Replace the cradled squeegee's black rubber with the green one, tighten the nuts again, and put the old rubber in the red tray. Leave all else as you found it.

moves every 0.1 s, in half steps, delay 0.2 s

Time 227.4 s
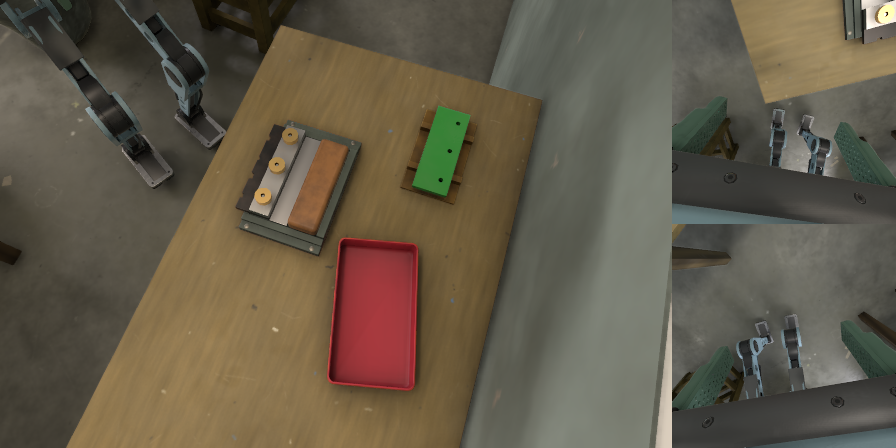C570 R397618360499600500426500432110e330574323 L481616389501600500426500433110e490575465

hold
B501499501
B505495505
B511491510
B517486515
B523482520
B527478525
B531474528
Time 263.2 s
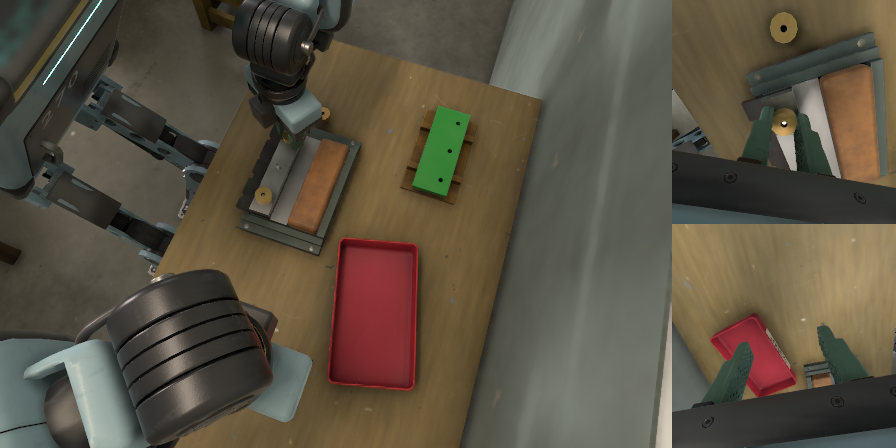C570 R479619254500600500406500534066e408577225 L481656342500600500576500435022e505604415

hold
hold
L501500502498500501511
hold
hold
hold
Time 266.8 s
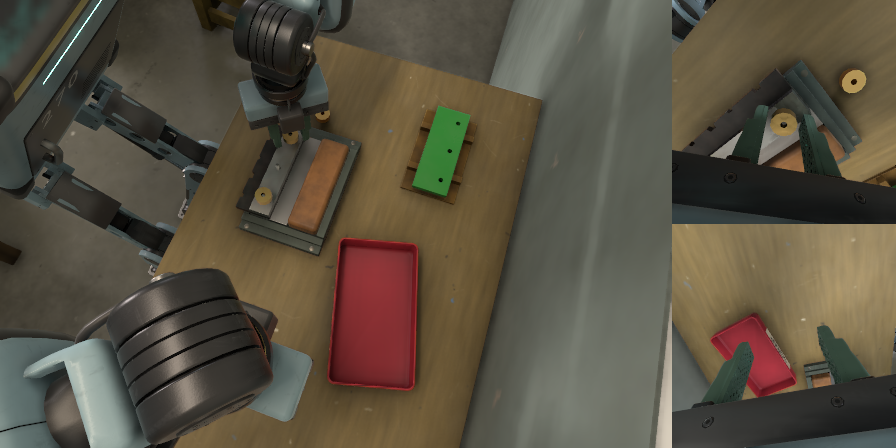C570 R479619254500600500406500534066e408577225 L481656342500600500598500519033e505605415

hold
hold
L500500500500498500467
hold
hold
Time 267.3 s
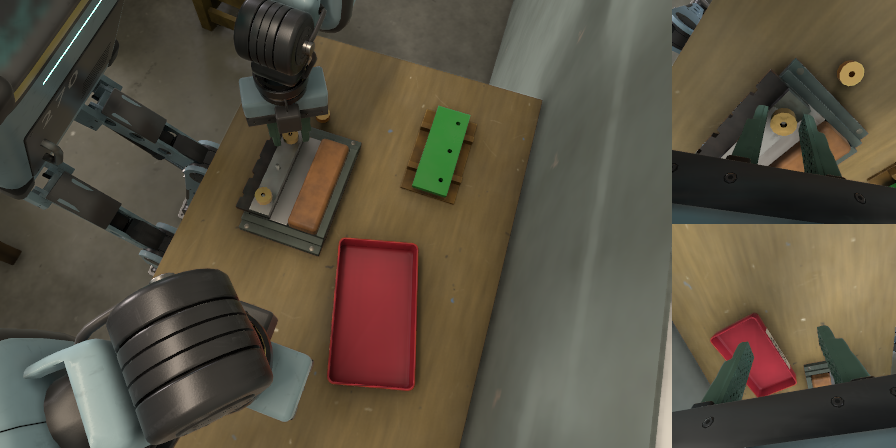C570 R479619254500600500406500534066e408577225 L481656342500600500598500518033e505605415

hold
hold
hold
L500500500500476500500
L500500500500430500500e500494500
L501500502502398499500
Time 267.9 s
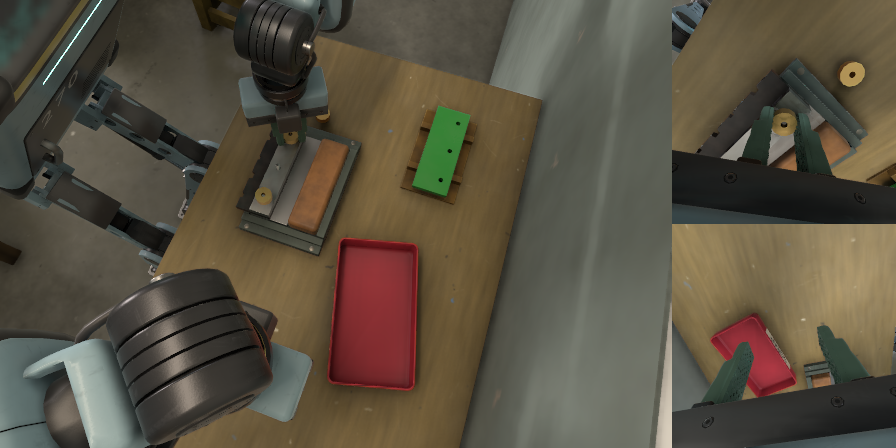C570 R479619254500600500406500534066e408577225 L481656342500600500598500521022e505605415

L501500502502390499500
L501500502503388500500
L501500502503388500500e501496502
L501500502503388500500
L501500502503388500500
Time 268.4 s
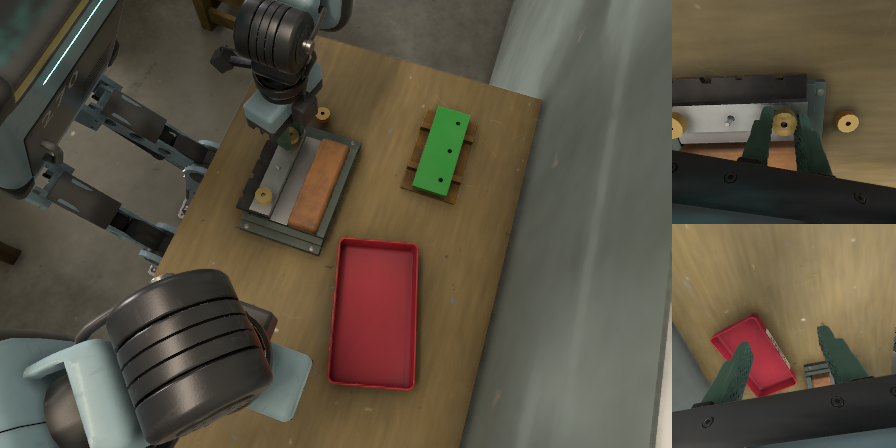C570 R479619254500600500406500534066e408577225 L481656342500600499540501592022e505604416

L500500503503386500500e500496500
L500500503501386502500
L500500503502388503500
L500500503502388503500e500500500
L500500503502388503500
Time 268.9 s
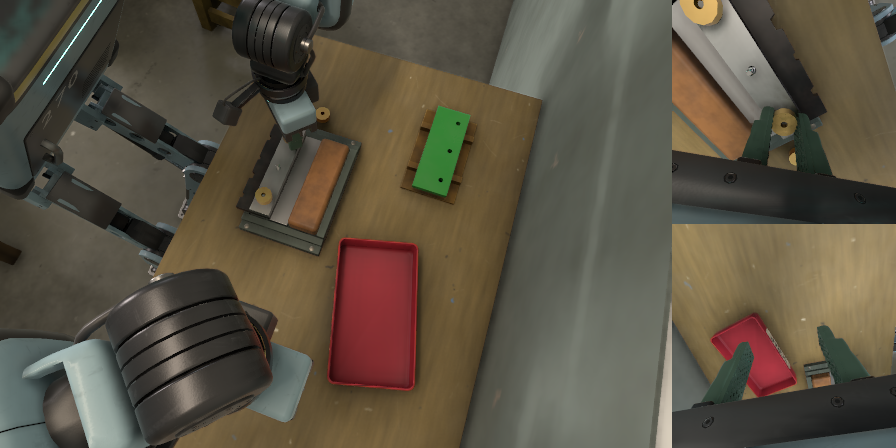C570 R479619254500600500406500534066e408577225 L481656342501600499440501580022e505604416

L498500501502388503500
L498500501501388502500e501498502
L498500501501388502500
L498500501500388503500
L498500501500388503500e500498503
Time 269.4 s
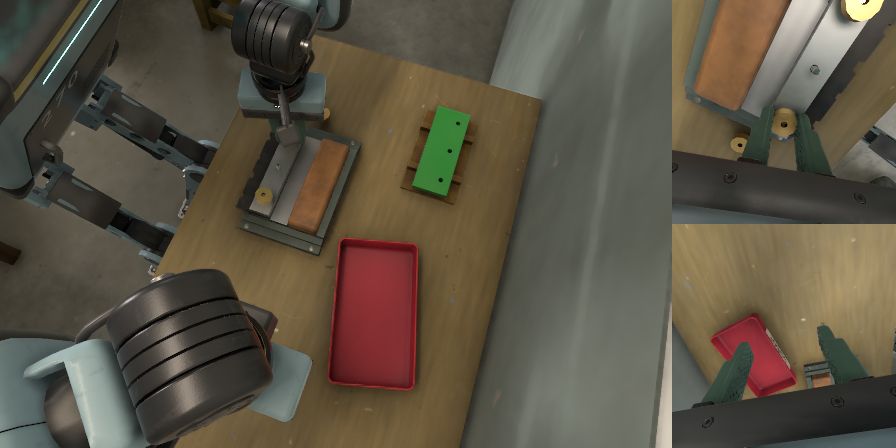C570 R479619254500600500406500534066e408577225 L481656342501600500401501487022e505604415

L498500501500388503500
L498500501500388503500
L498500501500388503500e501500504
L498500501500386503500
L498500501501388502500
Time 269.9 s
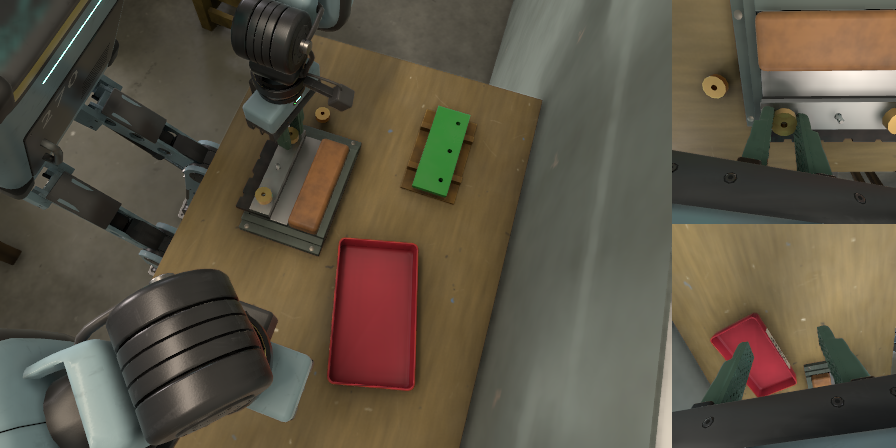C570 R479619254500600500406500534066e408577225 L481656342501600500473500404022e505604415

L500500500501388502500e500498500
L500500500498388501500
L500500500498386501500
L500500500500412500500
L500500500500458500500
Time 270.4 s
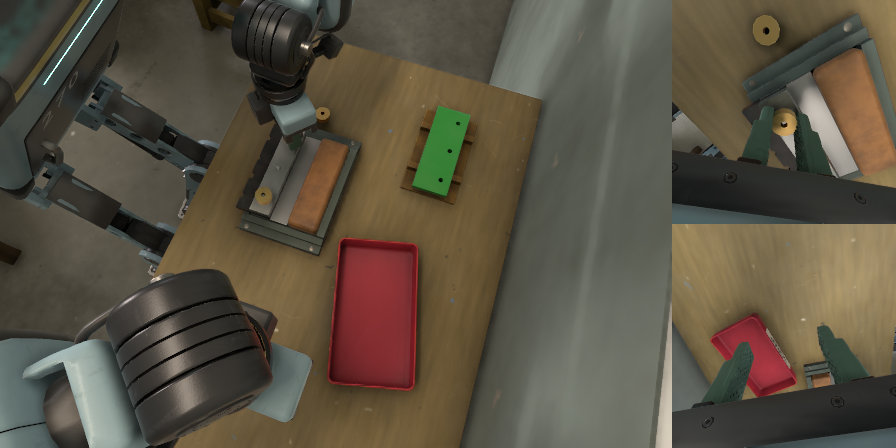C570 R479619254500600500406500534066e408577225 L481656342500600500562500422022e505604415

hold
hold
L501500502498500501511
hold
hold
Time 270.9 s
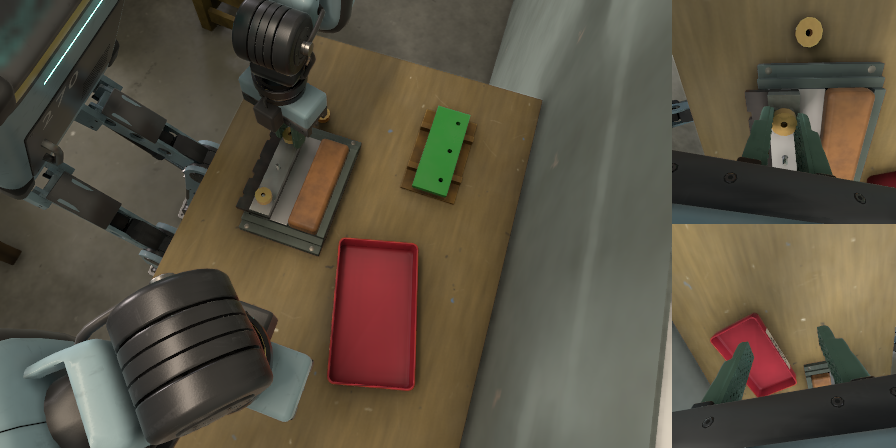C570 R479619254500600500406500534066e408577225 L481656342500600501582500443023e505604415

hold
L499500498500508500500
L499500498500546500500e501492502
L500500500499588498500
L500500500499610498500
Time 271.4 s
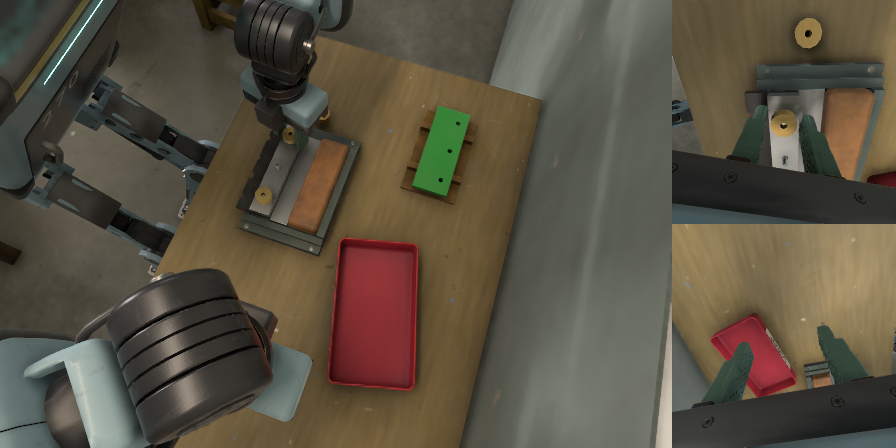C570 R479619254500600500406500534066e408577225 L481656342500600500579500438033e505604415

L498500501500614500500
L498500501500612500500e500498500
L500500500498612501500
L500500500498612501500
L500500500500614500500e500498500
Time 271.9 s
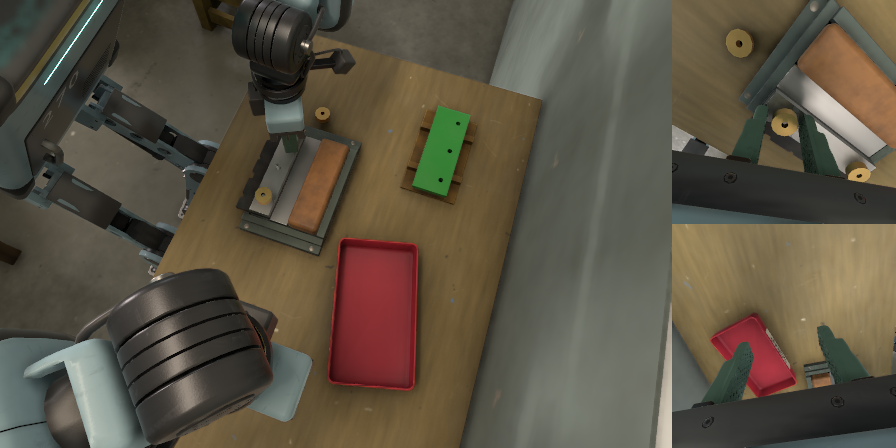C570 R479619254500600500406500534066e408577225 L480656342500600500479500402033e505604416

L500500500500612500500
L500500500500612500500
L501500502500612500500e500498500
L501500502497612500500
L500500500497612500500
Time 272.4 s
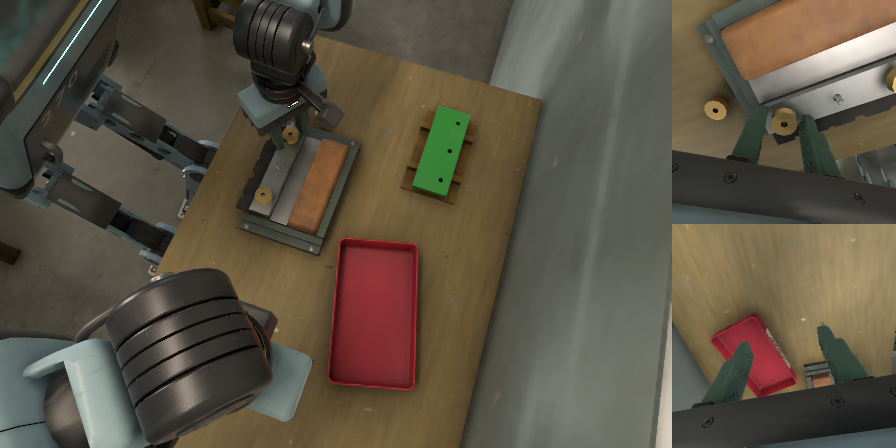C570 R479619254500600500406500534066e408577225 L481656342500600501404500471033e505604415

L500500500500612500500
L502500499500612500500e500494497
L502500499500612500500
L500500500499614498500
L500500500497612500500
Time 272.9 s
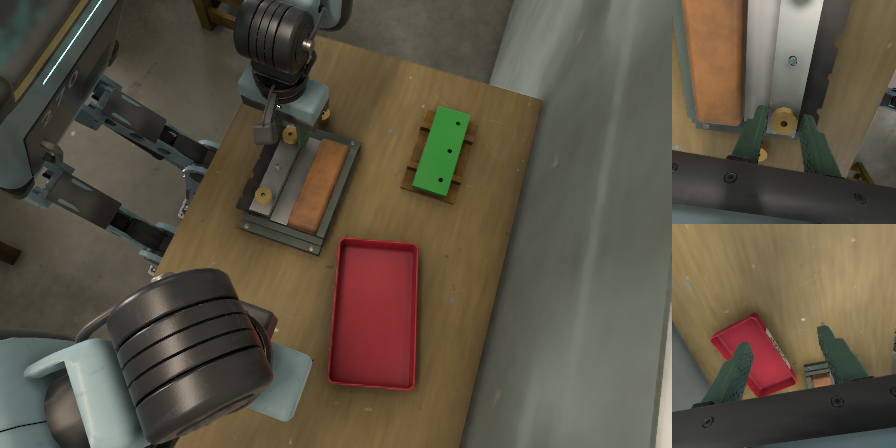C570 R479619254500600500406500534066e408577225 L481656342500600500427500569033e505604416

L502500499498612501500e500498500
L502500499500612500500
L499500498499612498500
L499500498499614498500
L500500500500614500500e499496496
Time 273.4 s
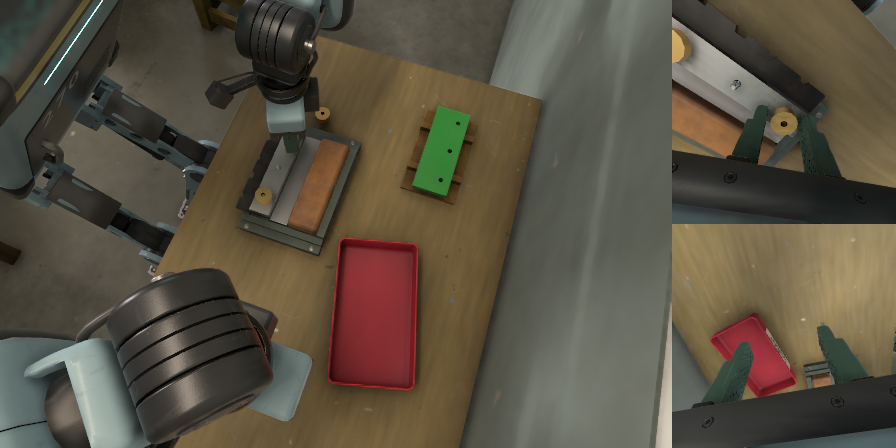C570 R479619254500600500406500534066e408577225 L481656342500600500514500599033e505605416

L500500500500612500500
L500500500498610501500
L500500500498604501500e500498500
L500500500500566500500
hold
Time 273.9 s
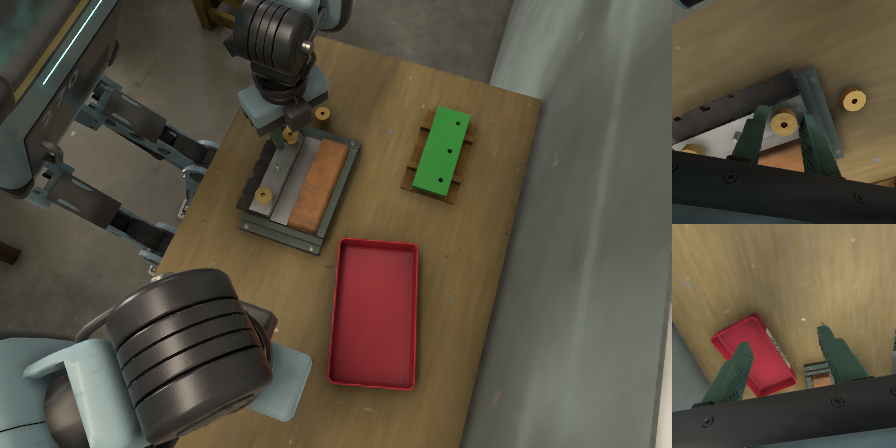C570 R479619254500600500406500534066e408577225 L481656342500600500593500537033e505604415

L500500500500504500500
hold
hold
L500500500500498500467
hold
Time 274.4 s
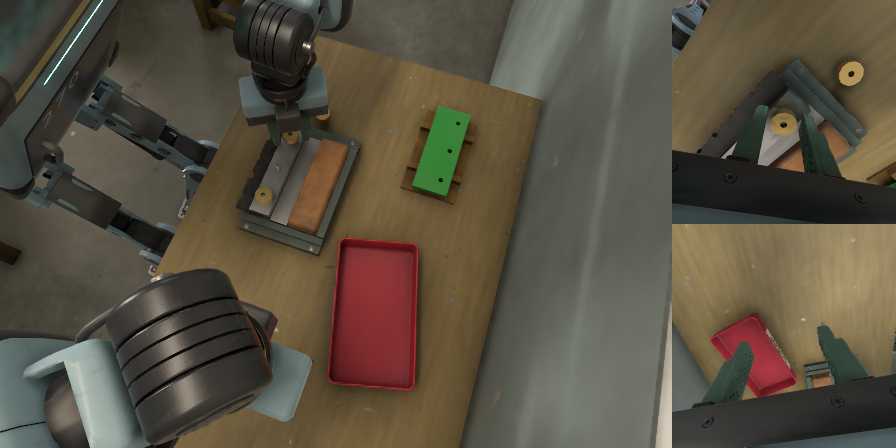C570 R479619254500600500406500534066e408577225 L481656342500600500598500518033e505604415

hold
L500500500
L500500500500492500500
L500500500500454500500
L500500500500412500500
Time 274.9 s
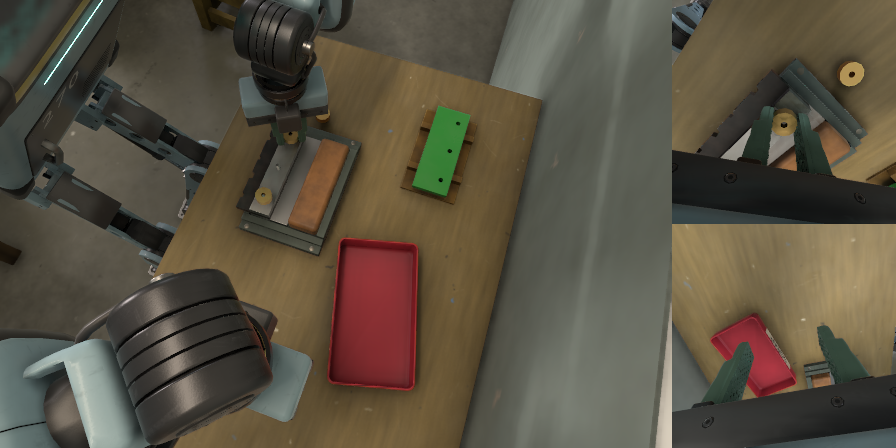C570 R479619254500600500406500534066e408577225 L481656342500600500598500519022e505604415

L500500500500392500500e499498498
L501500502502388499500
L501500502502388499500
L501500502503388500500e501498502
L501500502503388500500
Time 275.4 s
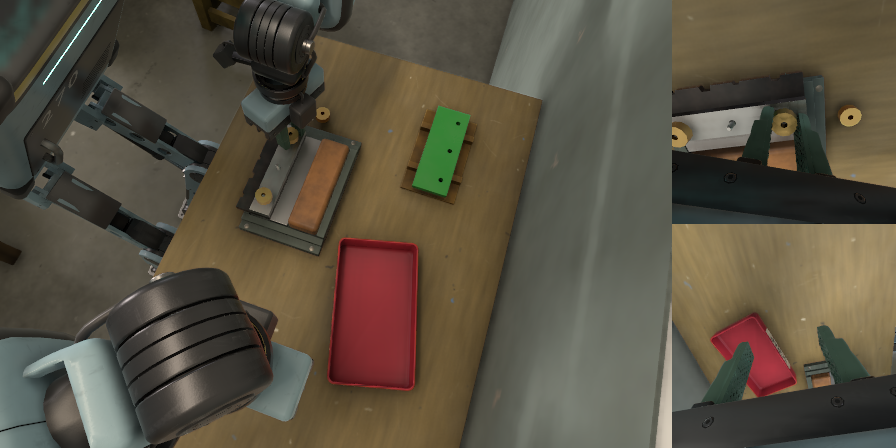C570 R479619254500600500406500534066e408577225 L481656342500600500549500587022e505605416

L501500502503386500500
L500500503503388500500e500496500
L500500503501388502500
L498500501502388503500
L498500501502388503500e500498497
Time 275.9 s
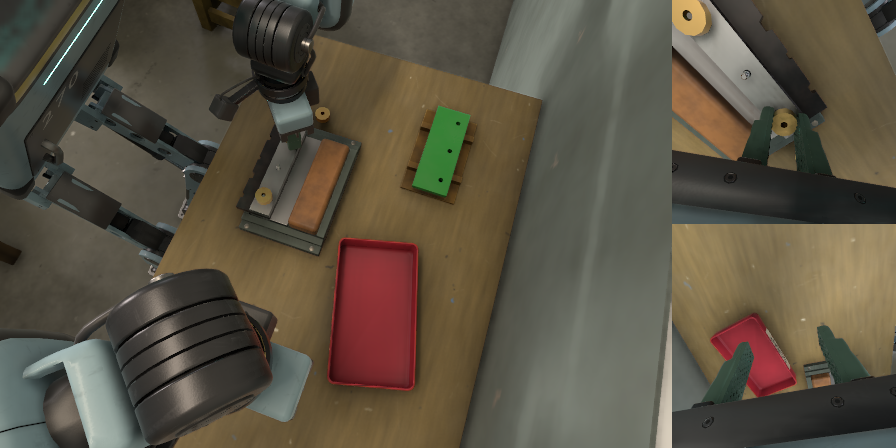C570 R479619254500600500406500534066e408577225 L481656342501600499449501586022e505604416

L498500501502388503500
L498500501501386502500
L498500501501388502500
L498500501500388503500e499498498
L498500501500388503500
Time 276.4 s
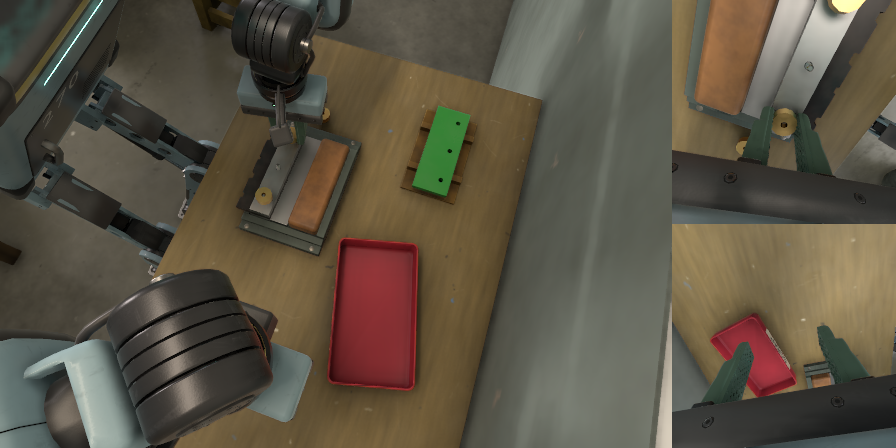C570 R479619254500600500406500534066e408577225 L481656342501600500401501487022e505604415

L498500501500388503500
L498500501500388503500e501498504
L498500501500388503500
L498500501500386503500
L500500500500386503500e500500503
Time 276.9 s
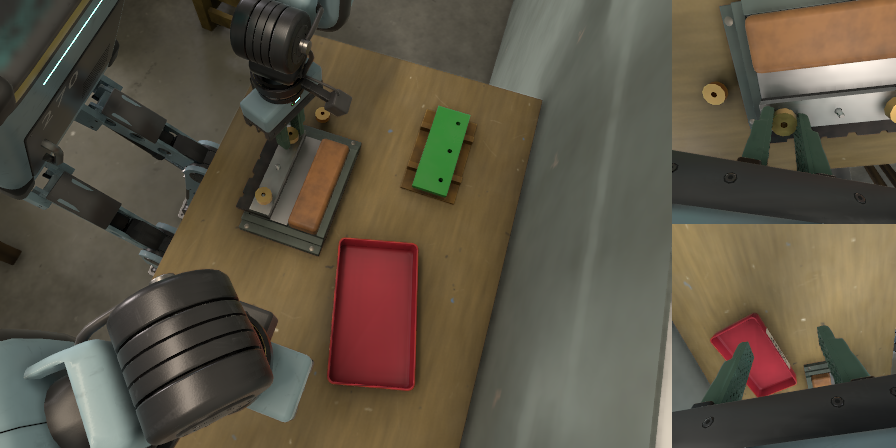C570 R479619254500600500406500534066e408577225 L481656342501600500453501412022e505604415

L500500500500388503500
L500500500500388503500
L500500500500388500500e500498500
L500500500500396500500
L500496500500434500500
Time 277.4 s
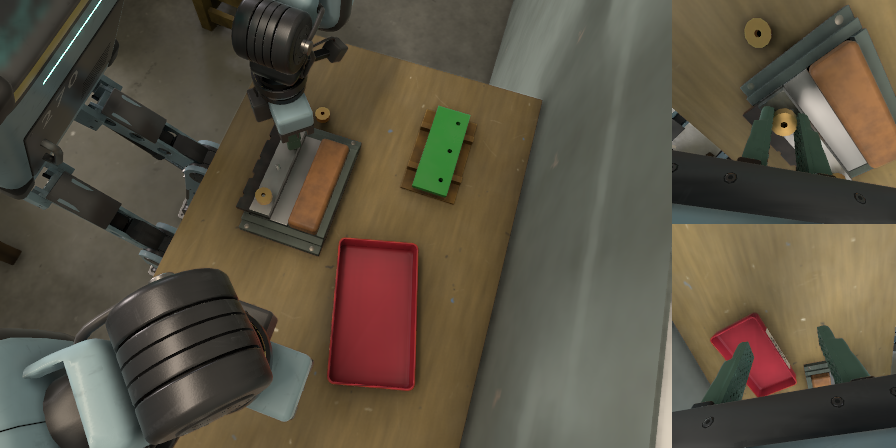C570 R479619254500600500406500534066e408577225 L481656342500600500554500416022e505604415

L500494500
hold
L500498500500500500500
hold
hold
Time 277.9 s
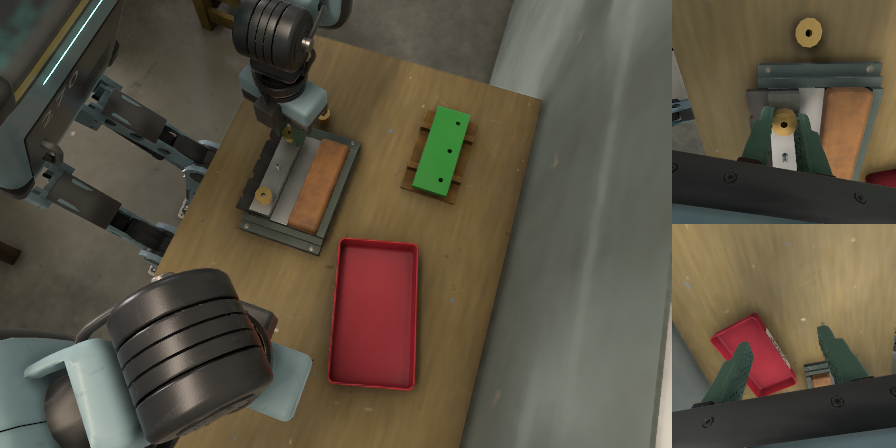C570 R479619254500600500406500534066e408577225 L481655342500600500583500444022e505603415

L500488500
L500474500
L500464500
L500462500
L502470499
L500480500
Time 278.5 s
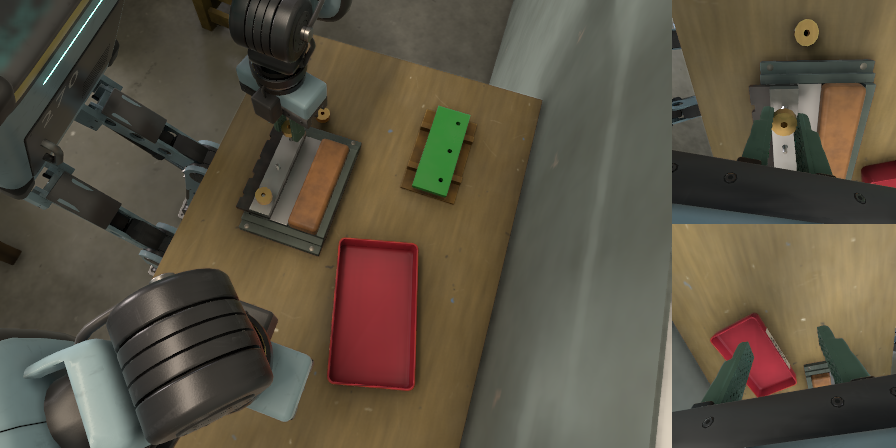C570 R479619254500600500406500534066e408577225 L481648342500600500583500444022e505600415

L500490500
hold
hold
L507502502500546500500e501496507
L515502506500592500500
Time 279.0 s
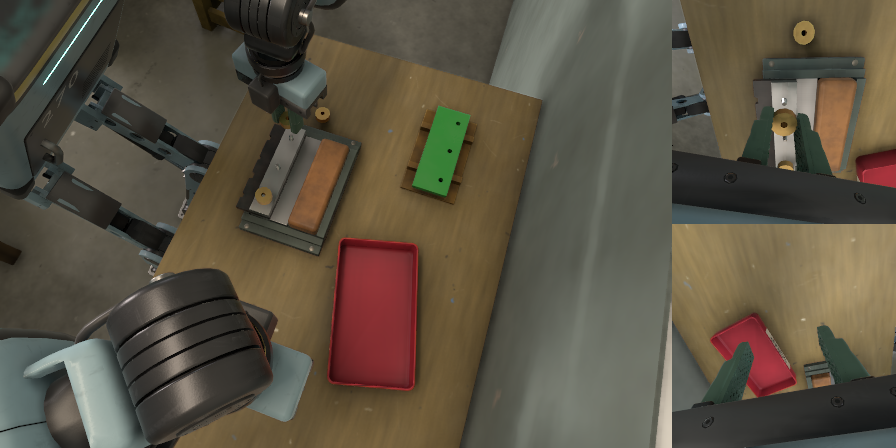C570 R479619254500600500406500534066e408577225 L481645342500600500583500443022e505598415

L526504513500606500500
L532506518500604500500
L539506520497600500500
L545508521498598501500
L546510522500596500500e498504530
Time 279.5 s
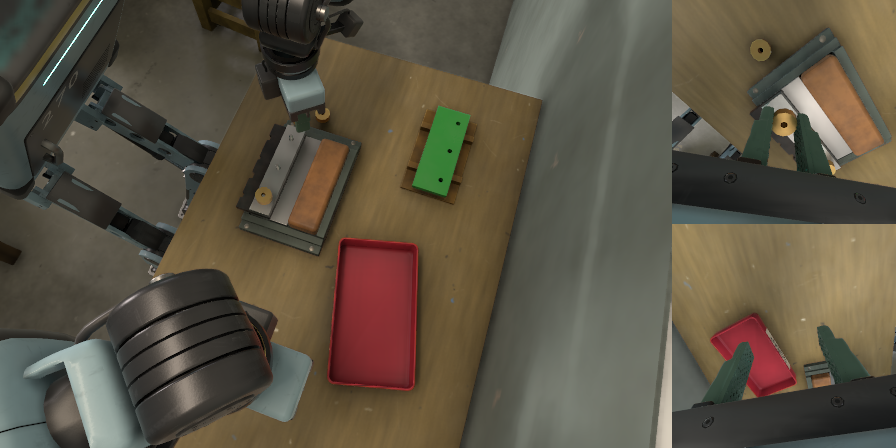C570 R479619254500600500406500534066e408577225 L487646345500600500515500401022e505601420

L546512522500596497500
L546516522499596498500
L543524522500598500500
L538530518500600500500
L530538515500604500500e497516515
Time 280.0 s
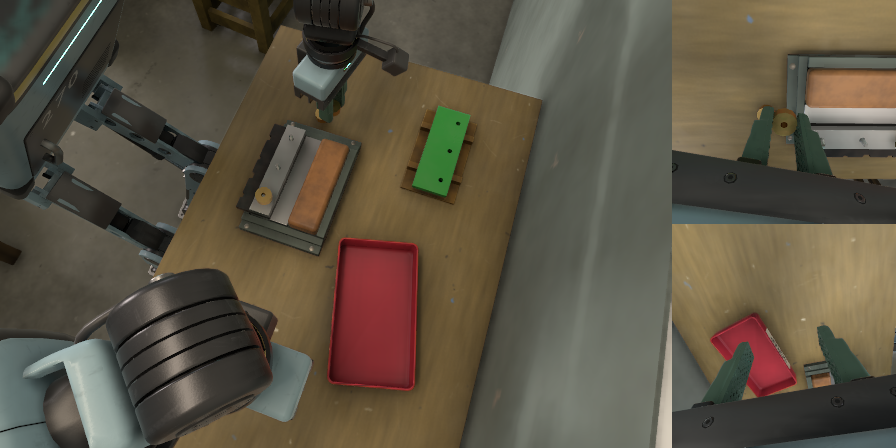C570 R479619254500600500406500534066e408577225 L500650351500600500425500434022e504604428

L520544509499608498500e497516512
L512542506499610498500e498516507
L502538503500600500500e499512506
L500530500500560500500
L500524500
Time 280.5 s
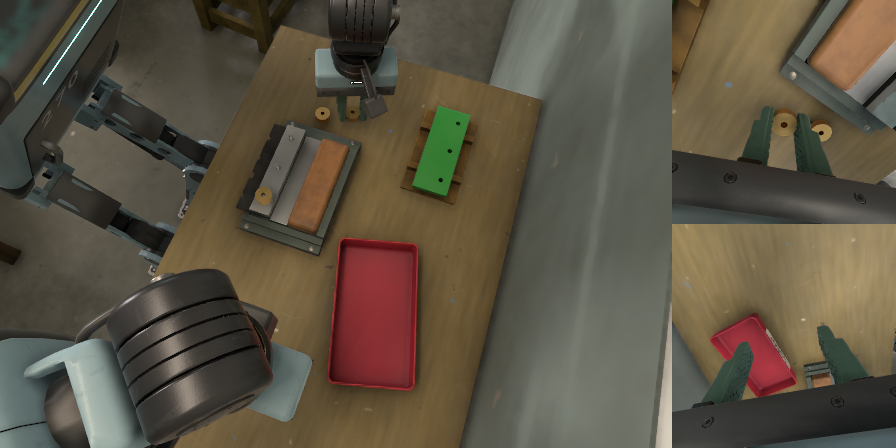C570 R479619254500600500406500534066e408577225 L505660353500600500402500517022e503609431

L500516500
L500512500500500500500
hold
hold
L497502500500500500517
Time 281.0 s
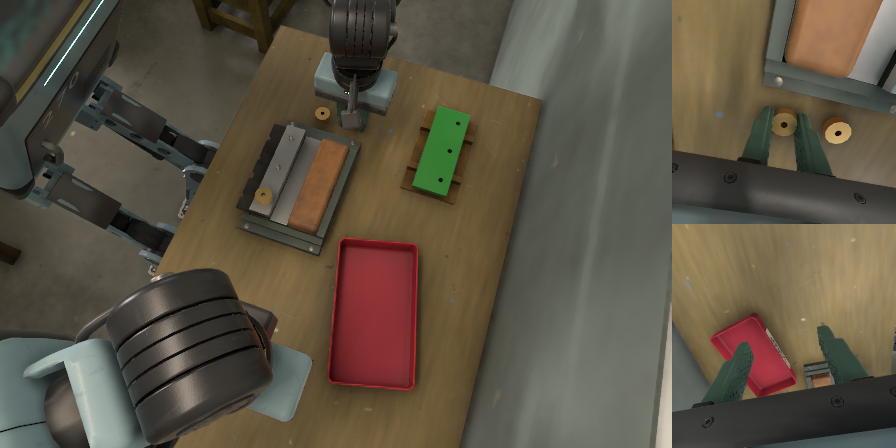C570 R479619254500600500406500534066e408577225 L505665353500600500406500534022e503610431

hold
L500502500
hold
L500498500
L500488500
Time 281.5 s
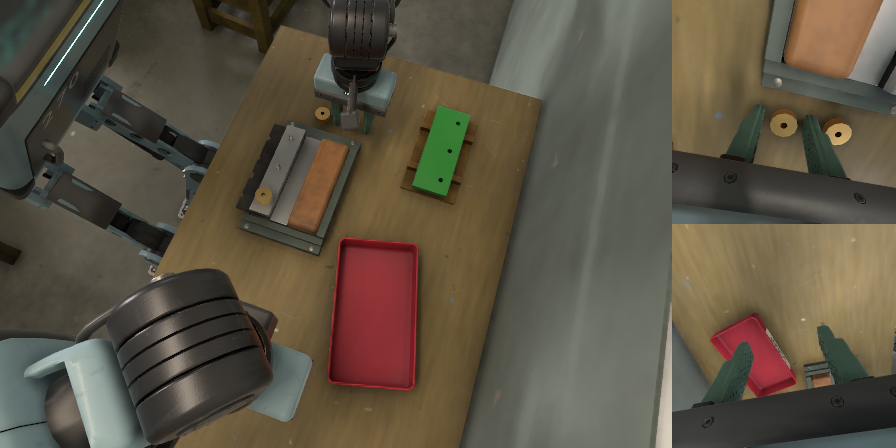C570 R479619254500600500406500534066e408577225 L505666353500600500406500534039e503611431

L500476500
L500458500
L498446497500510500500
L486442483500548500500
L473446470500586500500
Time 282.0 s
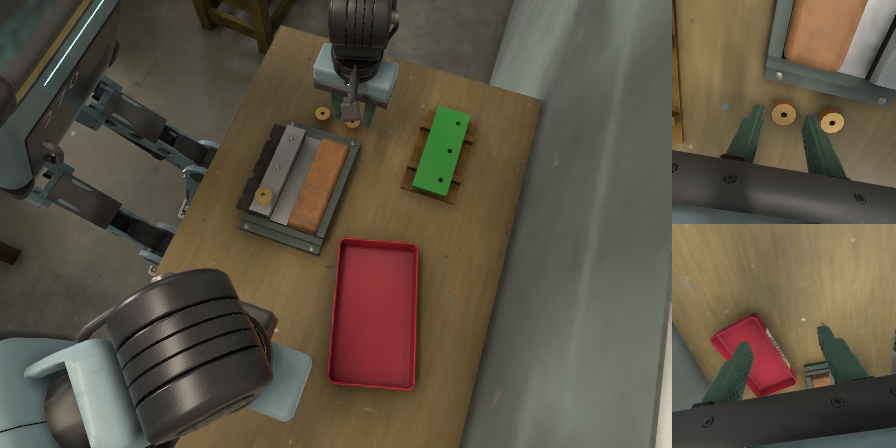C570 R479619254500600500406500534066e408577225 L505657353500600500407500537039e504607431

L463460458498602501500e505476455
L457476450498602501500e504482451
L453488445500602500500e503492439
L451496445500604500500e501500440
L451500445498606501500e498502440
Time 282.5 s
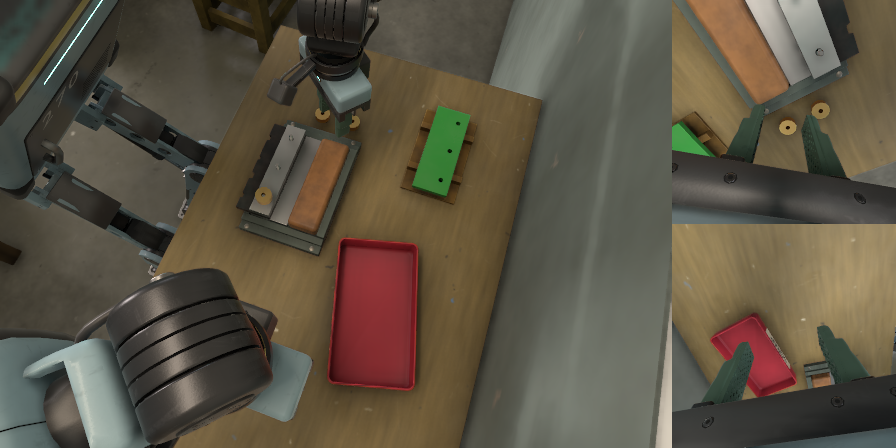C570 R479619254500600500406500534066e408577225 L493648340500600500480500598039e505602418

L452500443498604501500e494500435
L451500445499602498500e492500435
L451502445499602498500e490502436
L451504445498604501500e487504436
L453506448498604501500e484504438
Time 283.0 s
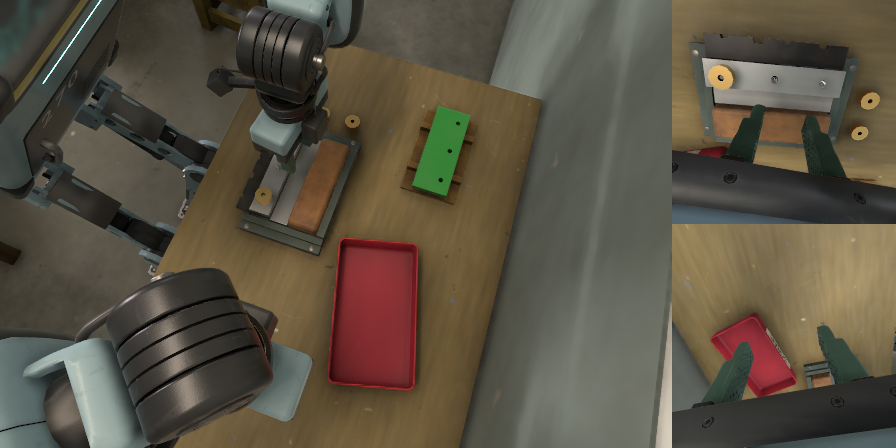C570 R479620254500600500406500534066e408577225 L480648325500600500571500571039e503602400

L461512454498604501500e484506448
L468522464498594501500
L483528478497556500500
L494530492499520498500
L498526501
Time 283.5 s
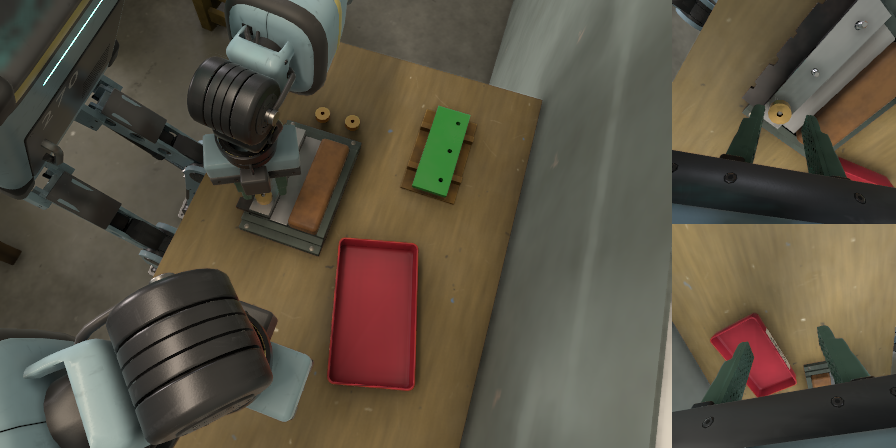C570 R479619254500600500406500534066e408577225 L472652316500600500600500506039e499605388

L498516501
L500508500
hold
hold
hold
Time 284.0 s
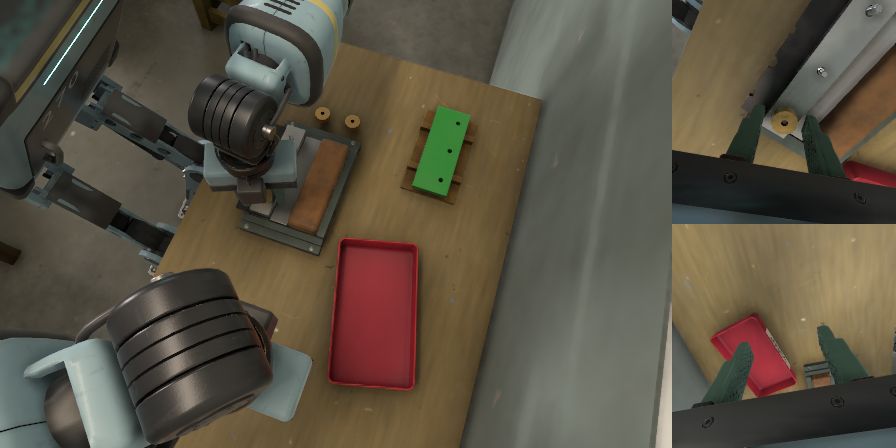C570 R479619254500600500406500534066e408577225 L471656316500600500600500504039e499607388

L501498502
L501498502500500500461
L500498503
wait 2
L501500502500492500500
L501500502500452500500
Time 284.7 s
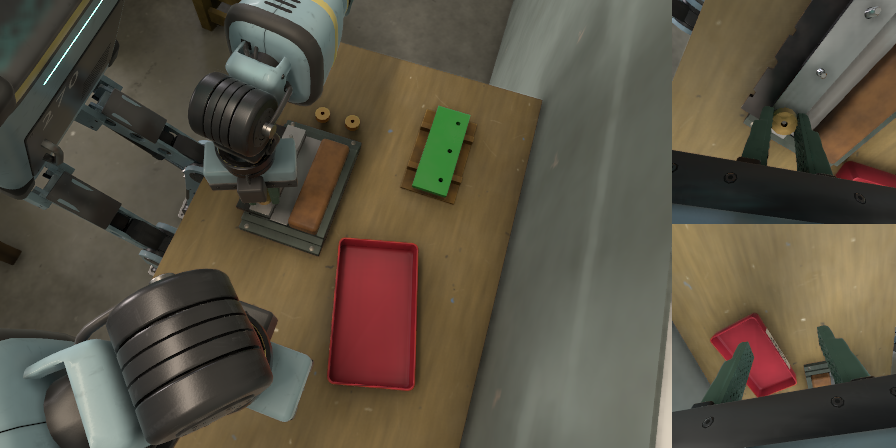C570 R479619254500600500406500534066e408577225 L471656316500600500600500504022e499607388

L501500502500410500500e500498500
L501500502501390502500
L501500502501386502500
L501500502501386502500
L501500502501386502500e500500500
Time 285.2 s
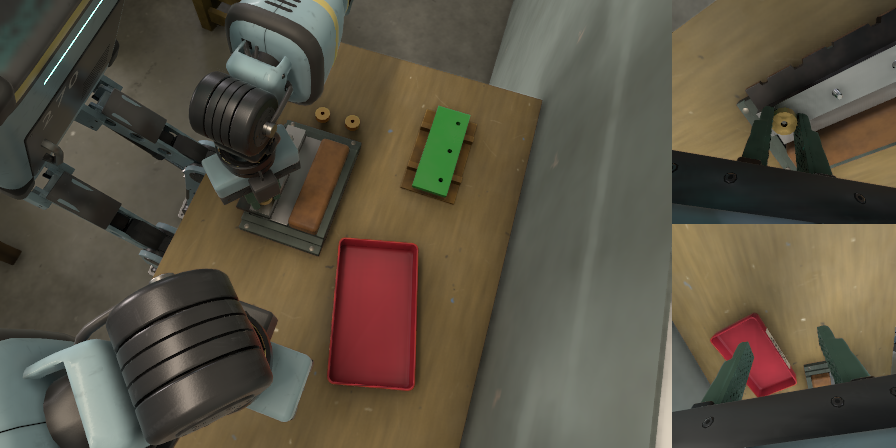C570 R479619254500600500406500534066e408577225 L472656316500600500576500565022e499607389

L501500502501386502500
L500500503501386502500
L500500503501386502500
L498500501501386502500e500502500
L498500501501384502500
